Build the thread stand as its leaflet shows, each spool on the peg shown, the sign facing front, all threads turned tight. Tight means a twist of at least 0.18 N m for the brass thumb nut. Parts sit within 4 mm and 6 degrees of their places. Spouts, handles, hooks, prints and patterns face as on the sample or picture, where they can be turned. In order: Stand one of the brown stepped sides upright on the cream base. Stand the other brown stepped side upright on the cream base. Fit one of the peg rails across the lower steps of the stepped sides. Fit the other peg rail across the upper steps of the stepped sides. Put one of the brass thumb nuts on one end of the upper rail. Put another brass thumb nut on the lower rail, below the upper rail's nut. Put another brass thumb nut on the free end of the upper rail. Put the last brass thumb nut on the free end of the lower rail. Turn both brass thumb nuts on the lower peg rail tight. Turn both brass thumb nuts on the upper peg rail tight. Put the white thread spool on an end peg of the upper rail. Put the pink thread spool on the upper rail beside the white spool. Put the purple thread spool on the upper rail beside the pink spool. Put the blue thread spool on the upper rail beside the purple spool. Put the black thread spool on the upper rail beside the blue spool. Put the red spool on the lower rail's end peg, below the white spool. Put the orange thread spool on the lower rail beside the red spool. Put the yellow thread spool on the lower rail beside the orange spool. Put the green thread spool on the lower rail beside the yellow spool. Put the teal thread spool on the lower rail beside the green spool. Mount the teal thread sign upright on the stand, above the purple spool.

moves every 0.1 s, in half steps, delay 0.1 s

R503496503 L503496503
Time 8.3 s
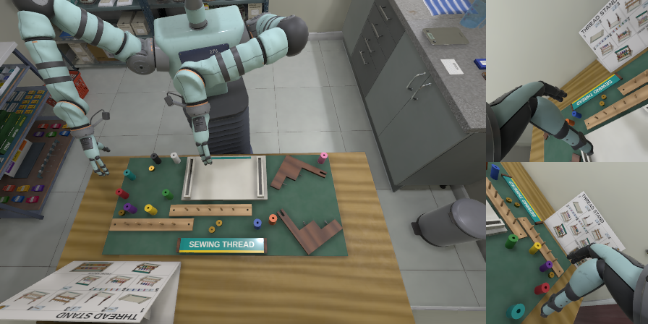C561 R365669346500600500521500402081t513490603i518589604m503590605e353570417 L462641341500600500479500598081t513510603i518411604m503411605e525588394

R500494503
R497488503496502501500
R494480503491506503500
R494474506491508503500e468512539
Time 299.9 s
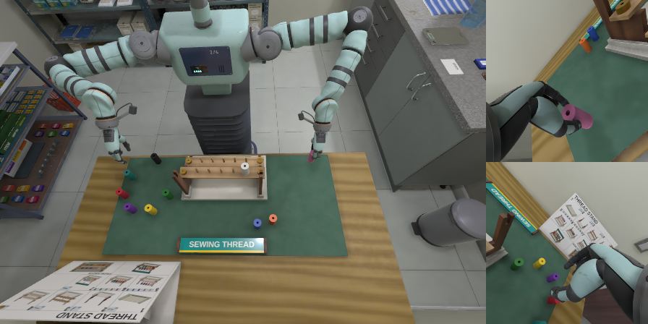C561 R387660347500600500499500400025t513513604i513565605m505536562e328624416 L558697366500600500503500600013t513479604i514444605m506463554e588610443

L417440468500504500500
L417442471500504500500
L414444471499504501500
L414446471499506501500
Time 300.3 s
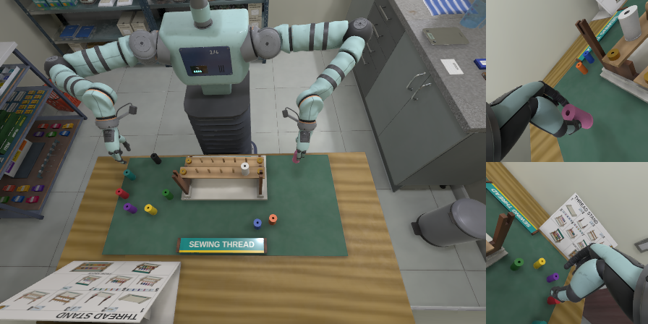C561 R387660347500600500499500400025t513513604i513565605m505536562e328624416 L540684359500600501507499600013t513479604i514444605m506462552e589617435

L413446473500506500500e481532422
L411448474500504500500e469526413
R500498503500498500500 L410454475499504501500e462524411
L406460479499506501500e453520410
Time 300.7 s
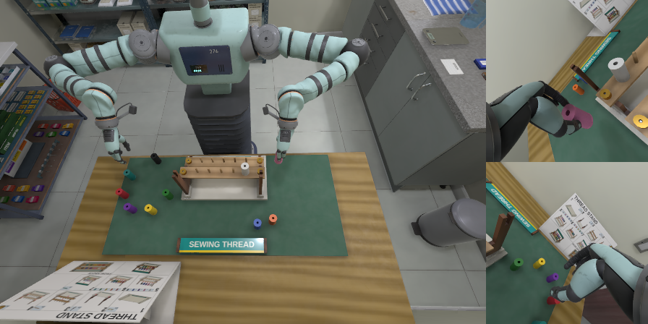C561 R387660347500600500499500400025t513513604i513565605m505536562e328624416 L521672352500600500511500599013t513479604i514444605m506462552e584624418

R499496501500500500500 L403464482500506500500
L400470485500504500500
L400488493499504501500
L401500498499506501500
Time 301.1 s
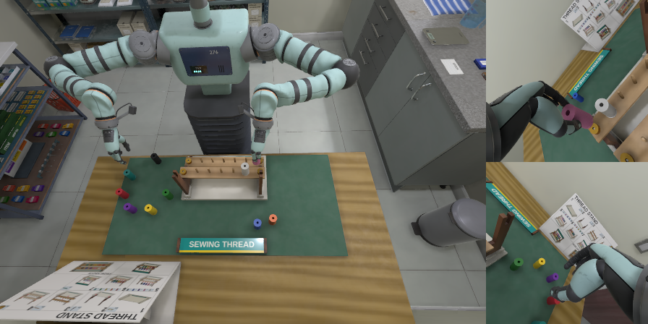C561 R387660347500600500500500400025t513513604i513565605m505536562e328624416 L499665347500600501514499599013t513479604i514444605m506462552e572627398

L417518500
L439530500499504501500
L469532502t503482495
L490528504
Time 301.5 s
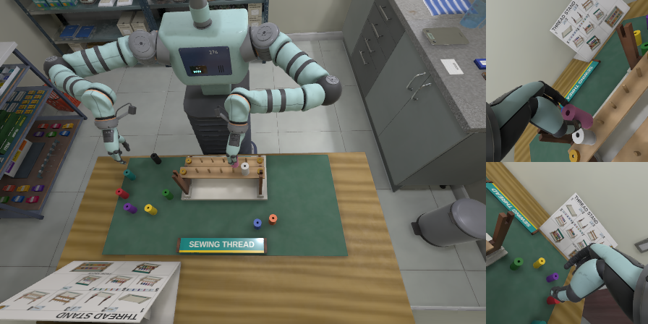C561 R387661347500600500500500400025t513513604i513565605m505536562e328624416 L480669346500600500518500598013t513479604i514444605m506462552e558631385

L500514503
L503502503
hold
hold
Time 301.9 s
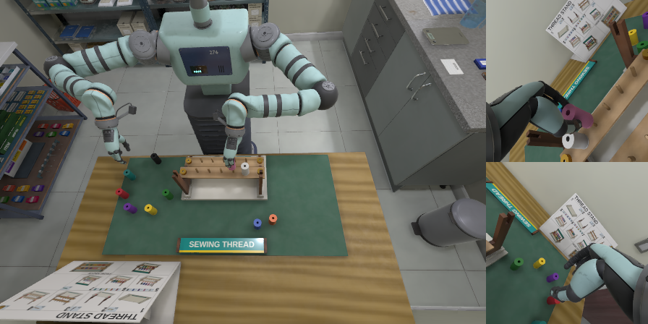C561 R387660347500600500500500400025t513513604i513565605m505536562e328624417 L479673347499600500518500598013t514479604i514444605m506462552e557634385

hold
hold
L504498502
hold
hold
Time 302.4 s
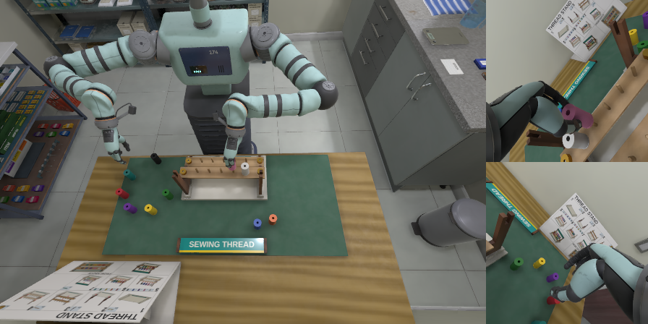C561 R387660347500600500500500400025t513513604i513565605m505536562e328624416 L479673346499600500518500598013t514479604i514444605m506462552e557634385

hold
L500500503500500497500
L501504504497500494500
L501506504496500496500
L500506503
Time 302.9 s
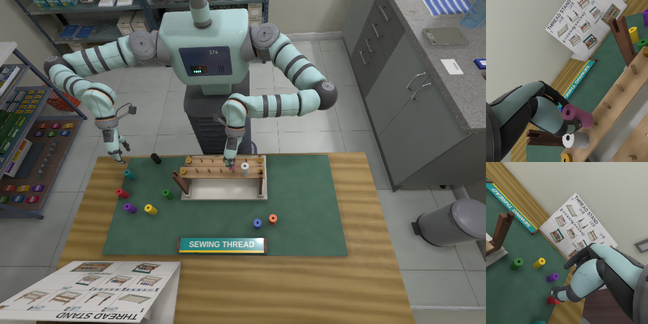C561 R387660347500600500500500400025t513513604i513565605m505536562e328624416 L479674347501600499518501598013t514479604i514444605m506462552e557634385

L501506501
L503508503
L503508503
L501506501
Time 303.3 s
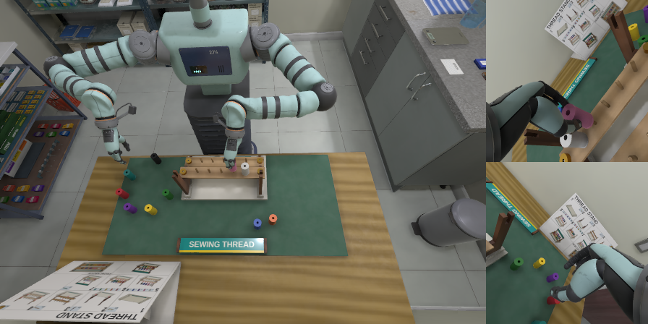C561 R387660347500600500500500400025t513513604i513565605m505536562e328624416 L479676347502600498518501598013t514479604i514444605m506462552e556635385

L501506501
L500508503
L500508503
L501508501
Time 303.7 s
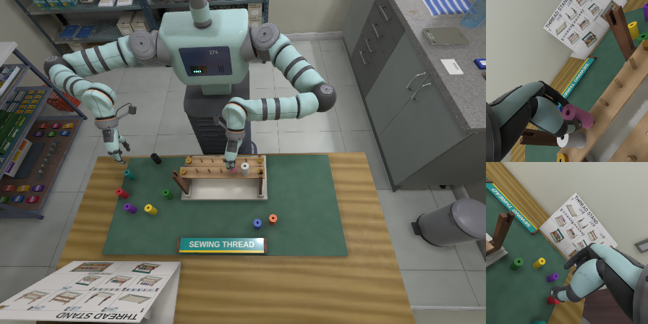C561 R387660347500600500500500400025t513513604i513565605m505536562e328624416 L479679347502600498518501598013t514479604i514444605m506462552e556637385

L501508501
L503508503
L501508504
L500508503
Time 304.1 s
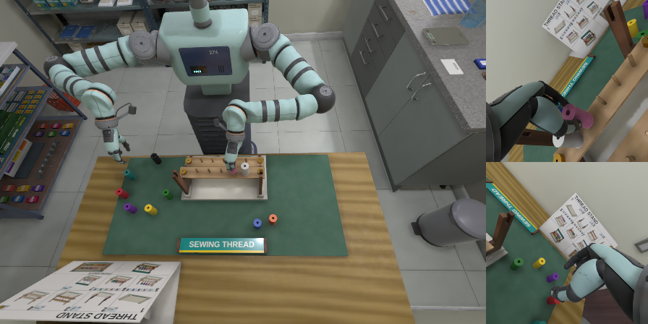C561 R387660347500600500500500400025t513513604i513565605m505536562e328624416 L479681347502600498518501598013t514479604i514444605m506462552e556638385

L501506501
L501506501
L503508503
L503508503
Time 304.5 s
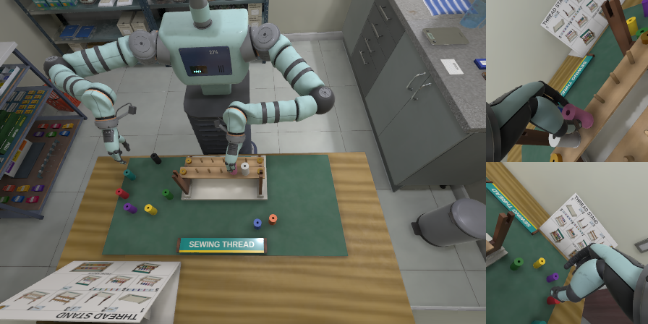C561 R387660347500600500500500400025t513513604i513565605m505536562e328624416 L479683347502600498518501598013t514479604i514444605m506462552e556640385

L501504501
hold
L500498503
hold
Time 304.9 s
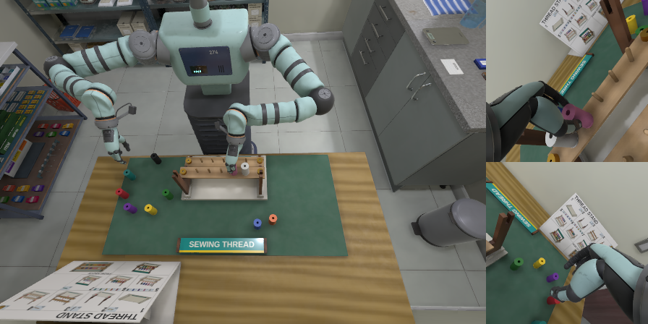C561 R387660347500600500500500400025t513513604i513565605m505536562e328624416 L479685347502600498518501598013t514479604i514444605m506462552e556641386

hold
Lt501491498i500509498
L503498503500502500500t499500500i500501500
L503496503t500501500i500499500
L501496501500498500500t500502500i501499500
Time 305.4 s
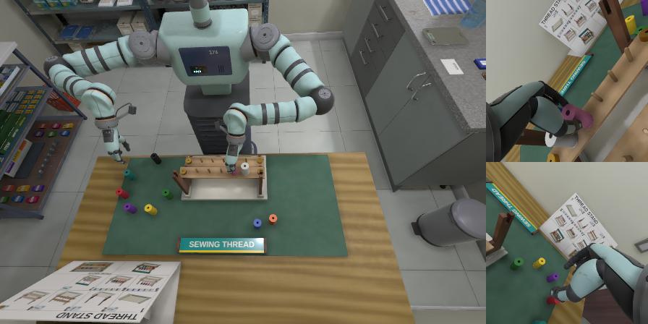C561 R387660347500600500500500400025t513513604i513565605m505536562e328624416 L479685347502600498519501598015t514480604i513443605m506462552e556641386

L501496501t500502500i500498500
Lt500502500i500498500
Lt500506500i500493500m500501504
Lt499506500i499494500m500501505
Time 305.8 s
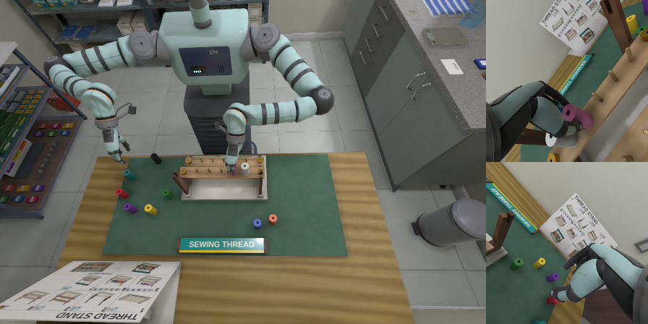C561 R387660347500600500500500400025t513513604i513565605m505536562e328624416 L479685347502600498518501598018t514482604i514440605m506462552e556641386

Lt499504500
Rt500498500i500503500 L501496501m500500505
R496500493500498500500t500494500i500507500 L503482503m500500505
R488506481500494500500i500506500 L506466503
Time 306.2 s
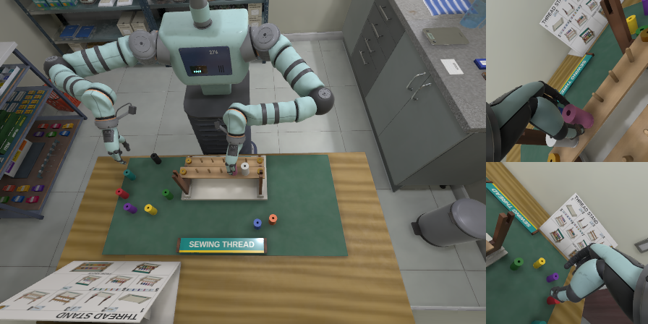C561 R387661347500600500500500400026t513512604i513566605m505536562e328624416 L479684347502600498518501598025t513487604i513435605m506463559e556641386

R482526470500492500500 L516450502500498500500m500500503
R477546461500490500500 L530440502500496500500
R473560454499488501500 L552440503500494500500
R471570450499486501500 L574448502501492501500
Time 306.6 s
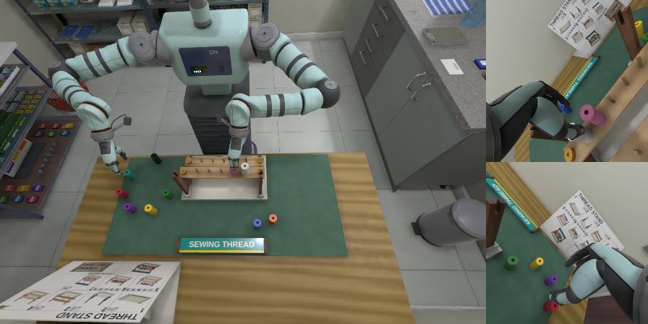C561 R382668339500600501507501400034t512508604i513571605m505536562e328629416 L484673347502600498516502599025t513487604i513435605m506463562e559634387

R471572450497486500500 L585458502501490501500
R471572450497488500500 L590468502501490501500
R470572448499488501500 L592472504501490501500
R470572451499486501500 L589476503503490500500
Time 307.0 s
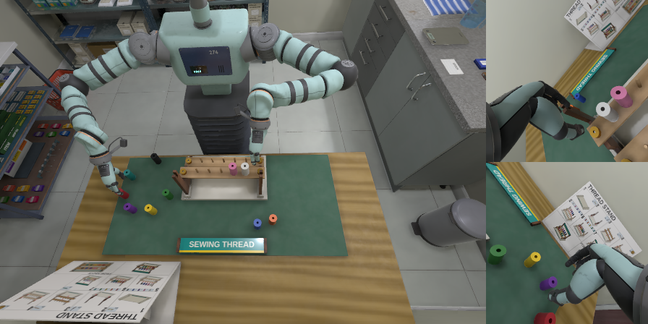C561 R375685327501600501517501401034t512507604i513571605m505536562e330640413 L503665347501600499509501600025t513487604i513435605m506463562e572626398

R473566457499488501500 L579478502501490499500
R478556466497492500500 L566480500500492500500
R488542479497496500500 L549484503500494500500
R493530490499498501500 L535488502500496500500
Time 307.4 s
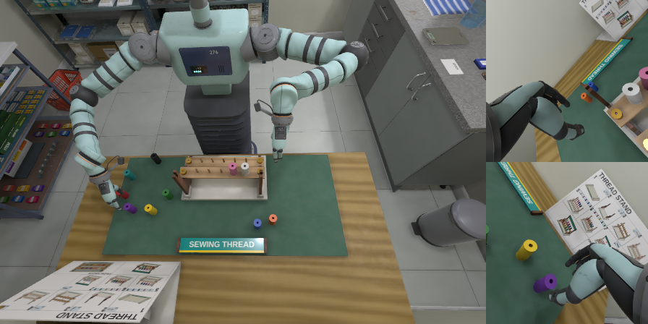C561 R370699318501600500525500403034t512507604i513571605m505536562e335649409 L519661347500600500502500600025t513487604i513435605m506463562e581620412

R497516497 L518492502
L506496503
hold
hold
hold
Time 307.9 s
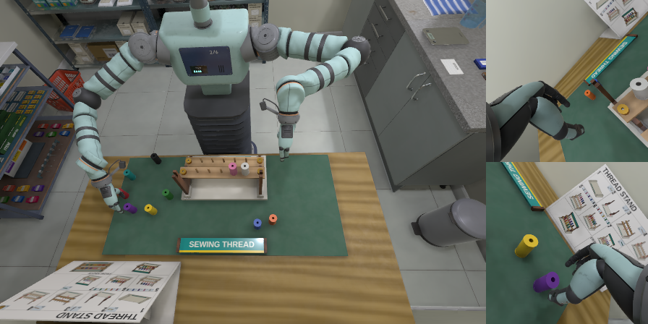C561 R369703317500600500525500403034t512507604i513571605m505536562e337651408 L523660347500600500501500600025t513487604i513435605m506463562e583618416

hold
R501496501
R501494501 L499498501
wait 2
L500496503
hold
R501506501t500506500i500495500
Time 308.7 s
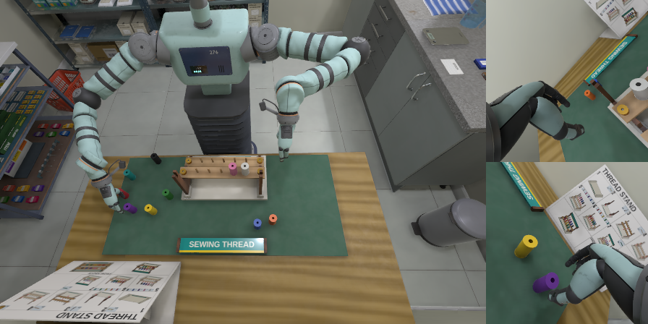C561 R369702317500600500525500403034t512507604i513571605m505536562e337651408 L522660347500600500501500600025t513487604i513435605m506463562e583618415

R501524501t500512500i500489500
R500538500500498500500t500513500i500488500
R500538500t500511500i500488500
R501530501t500499500i500498500
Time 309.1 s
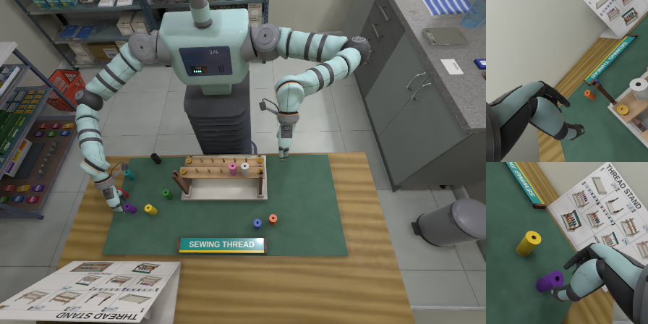C561 R370708317500600500526500403020t512516604i513563605m505536562e338654408 L522660347500600500501500600025t513487604i513435605m506463562e583618415

R500516503t501505499i501493499m500500499
R500506503t501512497i502487497m500500498
Rt502519495i503481494m500500497
Rm500500497
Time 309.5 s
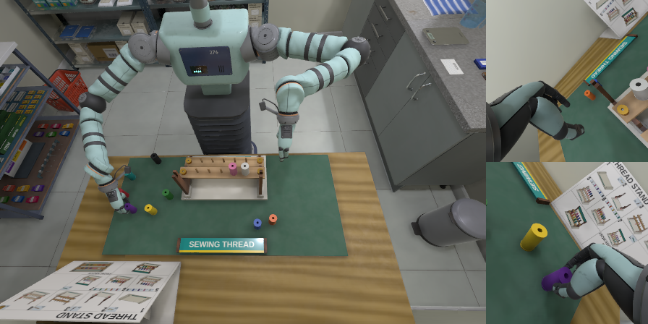C561 R370713317500600500526500403013t513520604i513557605m505536561e339656408 L522660347500600500501500600025t513487604i513435605m506463562e583618415

R500498500t502518495i502483494m500500497
Rm500500497
hold
R500498503m500500497
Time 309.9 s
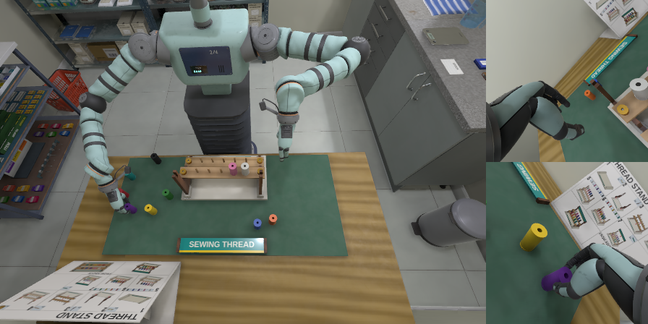C561 R370713316500600500526500403012t513521604i514556605m505536557e340656407 L522660347500600500501500600025t513487604i513435605m506463562e583618415

R503490506
R507474510
R518456519500502500500m500501498
R533444532
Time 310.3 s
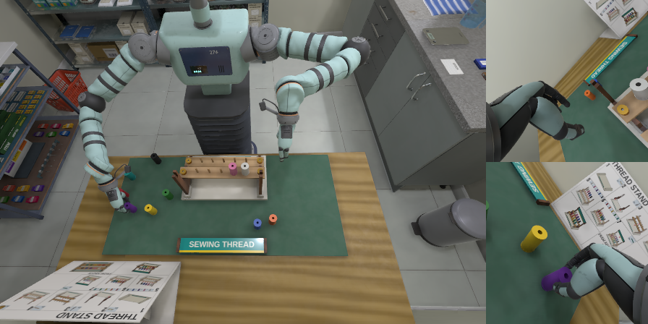C561 R370710317500600500526500403012t513521604i513556605m505536555e339655408 L522660347500600500501500600025t513487604i513435605m506463562e583618415

R544438541
R554434548
R560434551501502499500
R561436552
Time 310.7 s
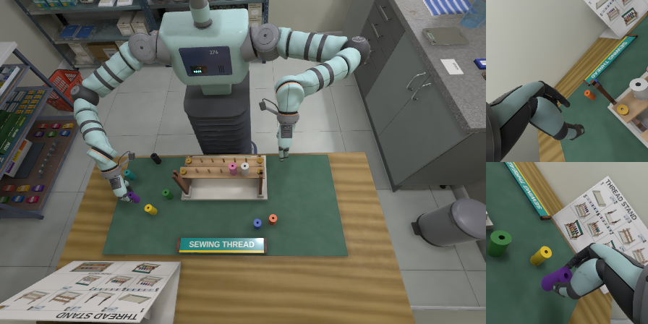C561 R380698325500600500525500403013t513521604i513556605m505537553e334649411 L522660347500600500501500600025t513487604i513435605m506463562e583618415

R562438554500502500500
R564438555
R567440555501502499500
R571442551
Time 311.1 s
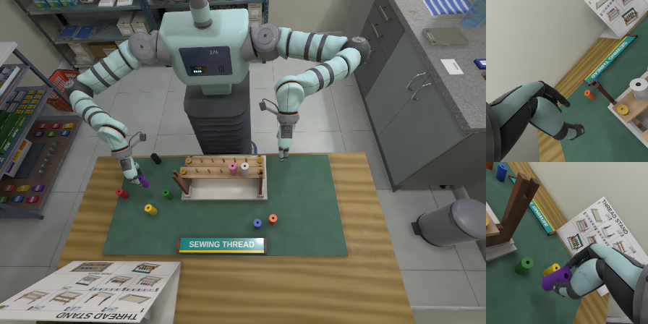C561 R393684337500600499523499403013t513521604i513556605m505537553e333643410 L522660347500600500501500600025t513487604i513435605m506463562e583618415

R575446547
R580450543501502499500
R585456537
R590462530500502500500
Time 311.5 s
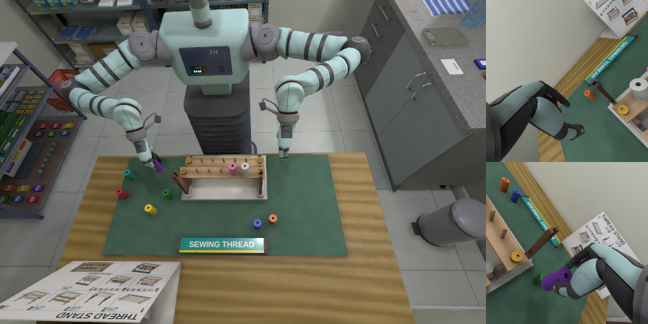C561 R410673347500600500522500402013t513521604i513556605m505537553e337639402 L522660347500600500501500600025t513487604i513435605m506463562e583618415

R594472523500502500500
R599482514
R600490504501502499500
R598498495e596502444
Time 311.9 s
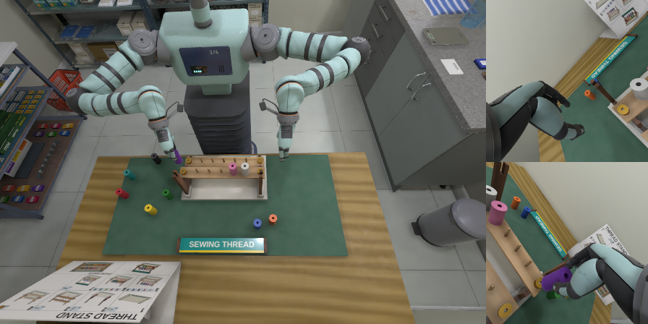C561 R431667352500600500520500402013t513521604i513556605m505537553e353635387 L523660347500600500501500600025t513487604i513435605m506463562e583618415

R596506491500502500500e597510454
R595510487
R588512488499502499500
R574514490
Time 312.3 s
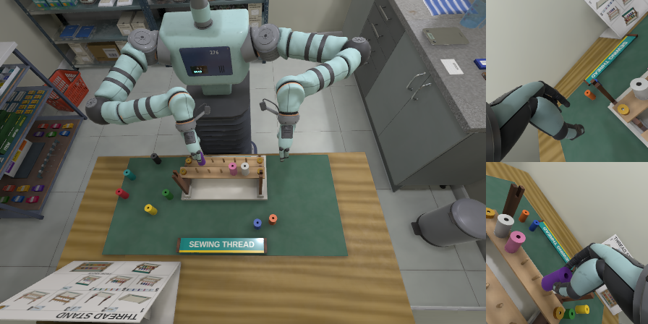C561 R453669349499600501518501402013t513521604i513556605m505537553e374635376 L523660347500600500501500600025t513487604i513435605m506463562e583618415

R554514493
R533514497
R516512499
R503504500499502499500
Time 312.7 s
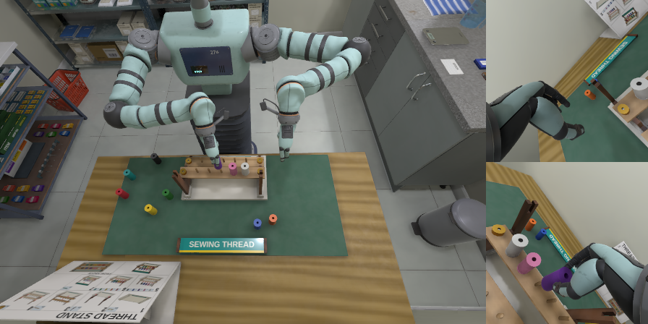C561 R466672347499600500518501402013t513521604i513556605m505537553e387637374 L523660347500600500501500600025t513487604i513435605m506463562e583618415

R499498501
hold
hold
hold
hold
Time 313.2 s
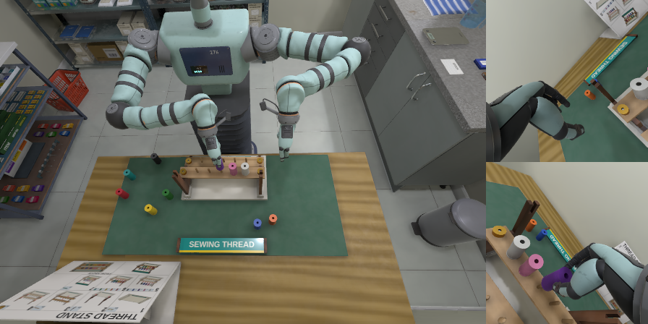C561 R467673347500600500517500401013t513521604i513556605m505537553e388637373 L523660347500600500501500600025t513487604i513435605m506463562e583618415

R496498501
R494498503
hold
hold
R499496501
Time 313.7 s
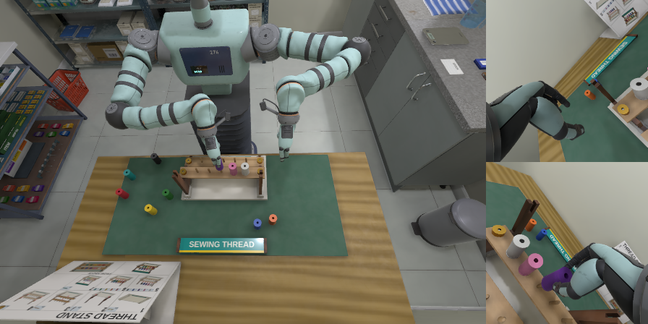C561 R467674347500600500517500401013t513521604i513556605m505537553e388637374 L523660347500600500501500600025t513487604i513435605m506463562e583618415

hold
R500500503
R500504503
R499506501
R499506501
R497506503
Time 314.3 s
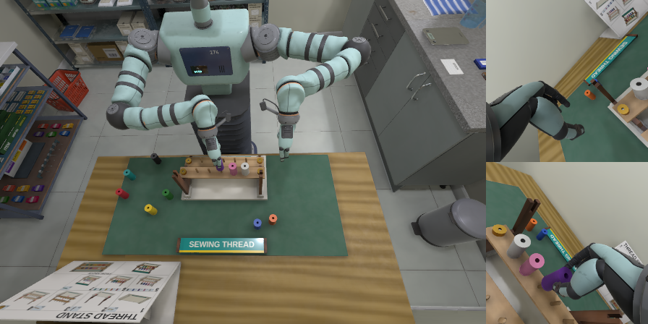C561 R467675347500600500517500401013t513521604i513556605m505537553e388638374 L523660347500600500501500600025t513487604i513435605m506463562e583618415

R497506503
R497508503
R498508504
R500508503
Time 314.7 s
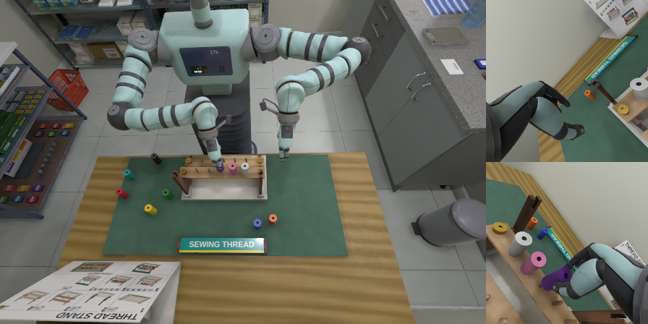C561 R467677347500600500517500401013t513521604i513556605m505537553e388640374 L523660347500600500501500600025t513487604i513435605m506463562e583618415

R499508501
R497506503
R497506503
R497508503
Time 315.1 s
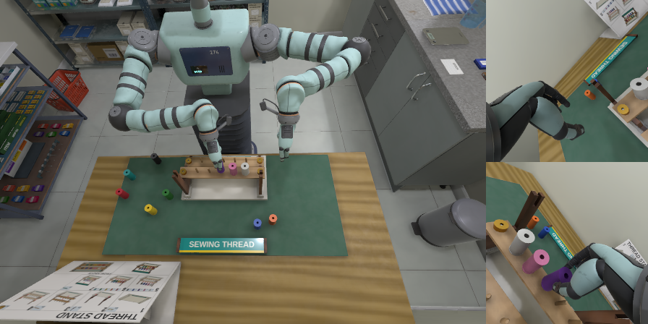C561 R467679347500600500517500401013t513521604i513556605m505537553e388641374 L523660347500600500501500600025t513487604i513435605m506463562e583618415

R497508503
R499508501
R499506501
R497506503
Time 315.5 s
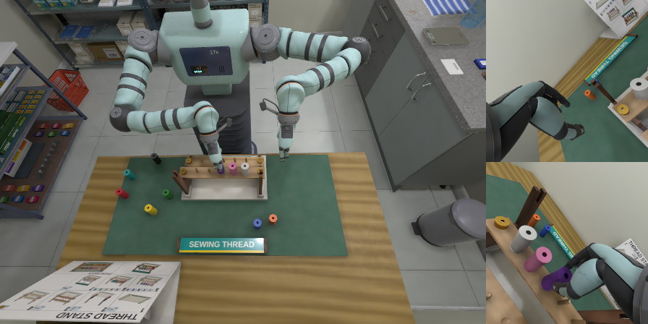C561 R467682347500600500517500401013t513521604i513556605m505537553e388643375 L523660347500600500501500600025t513487604i513435605m506463562e583618415

R497508503
R499508501
R499506501
R498504504
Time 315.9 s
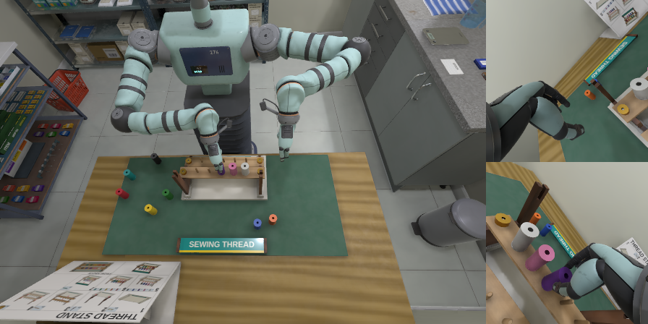C561 R467684347500600500517500401013t513521604i513556605m505537553e388644375 L523660347500600500501500600025t513487604i513435605m506463562e583618415

hold
R497498503
hold
Rt502515496i502487496
Rt501506499i501495499
R499496501500502500500t500499500i500501500
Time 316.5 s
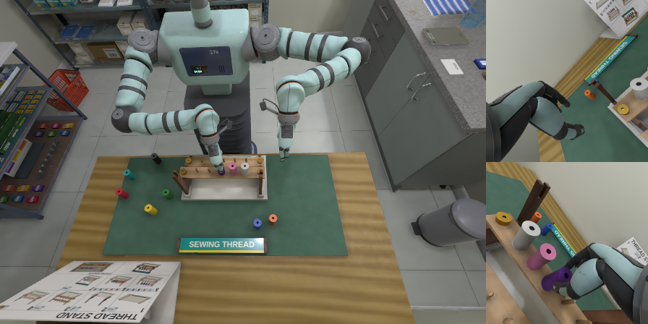C561 R467685347500600500517500401013t513521604i514556605m505537553e388645375 L523660347500600500501500600025t513487604i513435605m506463562e583618415

hold
R497496503500498500500t500498500i500501500
R497496503t500498500i500502500
Rt500495500i500505500m500500501
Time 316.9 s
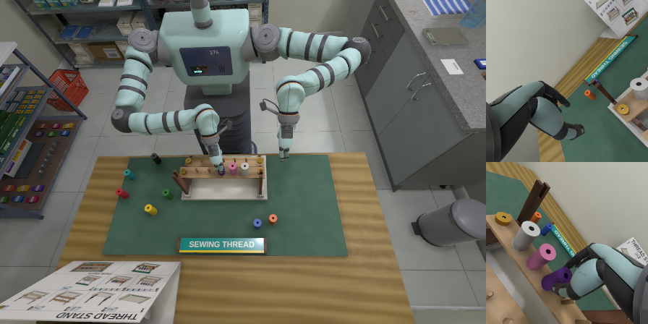C561 R467685347500600500517500401016t513519604i513558605m505537553e388645375 L523660347500600500501500600025t513487604i513435605m506463562e583618415

Rt500494500i500507500m500499505
Rm500499506
Ri499503500m500499506
R497494503t500499500m500500505 L497498500t500502500i500497500
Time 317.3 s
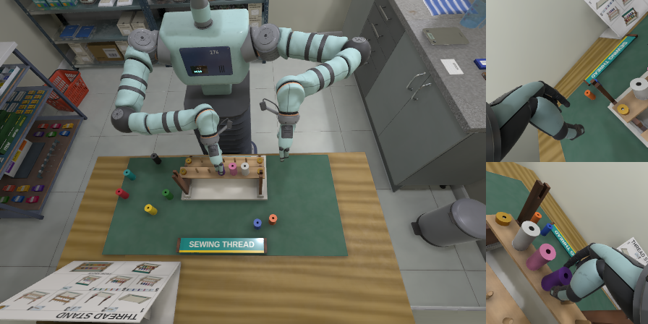C561 R467684347500600500517500401024t513513604i513565605m505536558e388645375 L523660347500600500501500600025t513487604i513435605m506463562e583618415

R497478503 L492498488500508500500t500506500i500493500
R490458501 L485500476500518500500i500494500
R470442501500502500500 L478518460500528500500
R446434502500504500500 L473536446500536500500
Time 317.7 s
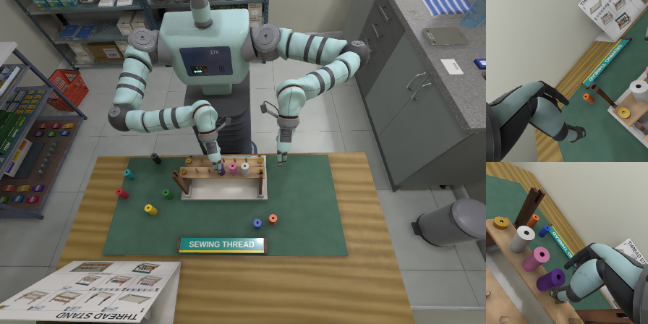C561 R465678347500600500517500401025t513513604i512565605m505536562e387642374 L521661342500600500510500599033t513492604i513429605m506463562e582620413

R421446501500504500500e430476511 L469548438500540500500
R402462502500506500500 L466556436497544500500
R392474503500508500500 L466560433497546500500
R390480503501508501500 L468560431497546500500
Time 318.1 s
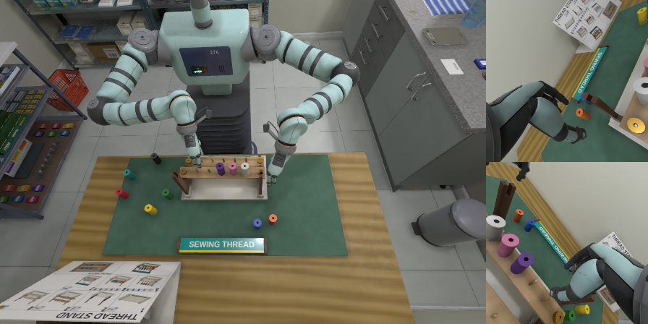C561 R448668347500600499513499401025t513513604i512565605m505536562e373635377 L514673328500600501541499591034t513493604i513429605m506463562e576631403

R391482502501506501500 L468560431497546500500
R392484503501506501500 L468560431499544501500
R392484503500508500500 L469560433499544501500
R392484503500508500500e421494567 L469558436497544500500
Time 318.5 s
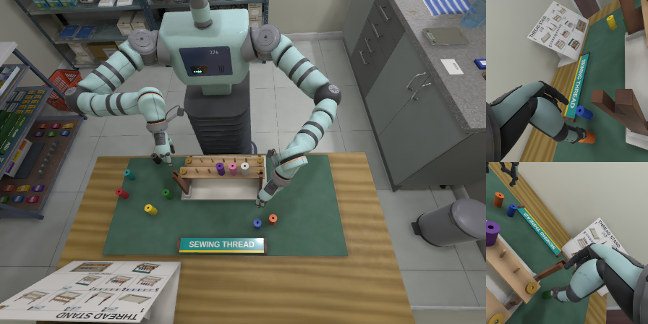C561 R424665347500600500508500400025t513513604i512565605m505536562e352632387 L508687312500600501570499572034t513493604i513429605m506463562e564643392

R392484503501506501500e428492572 L472554447497536500500
R394484502501506501500e436486575 L477550458497528500500
R404482503500506500500 L486538477497518497500
R415486504500506500500 L495528491499508499500
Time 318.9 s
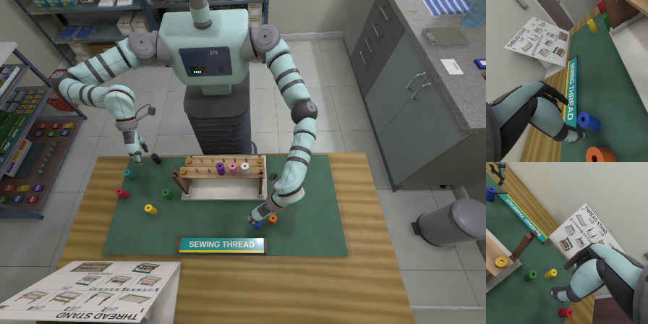C561 R400662347501600500503500400025t513513604i512565605m505536562e335630404 L502699301500600501586500552034t513493604i513429605m506463562e544650381

R436488503501506501500 L499514499
R458490502 L501502501
R479494501 L503498503499500499500
hold
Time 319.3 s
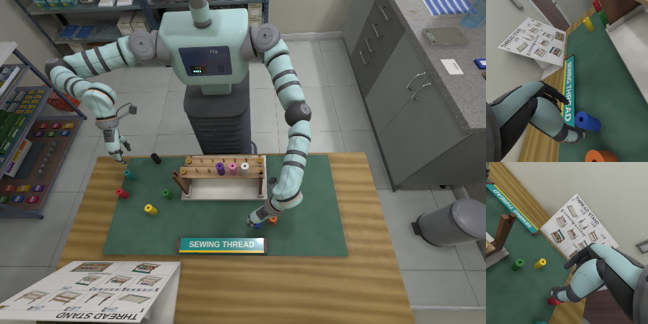C561 R387660347501600501500501400025t513513604i512565605m505536562e328625416 L502702300500600500587500550034t513493604i513429605m506463562e539651380

L501498501
hold
hold
hold
hold
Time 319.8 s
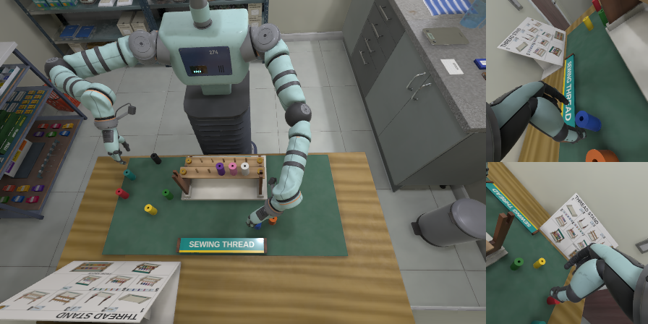C561 R387660347500600501500501400025t513513604i512565605m505536562e328625416 L502702300501600500587499550034t513493604i513429605m506463562e539651380

R503496503 L501496504
R504496502 L503496503
L503496503
R503498503
hold
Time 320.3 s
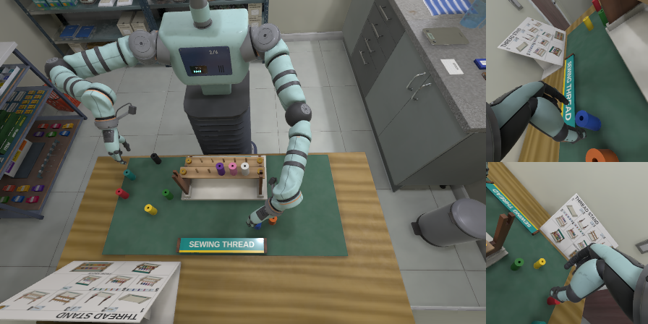C561 R387660347500600501500501400025t513513604i512565605m505536562e328625416 L502702300500600500587499550034t513493604i513429605m506463562e539651380

hold
L500516503t500494500i500505500
L499536501499502501500t500488500i500511500
L499540501t500487500i500512500
L499536501t500489500i500512500
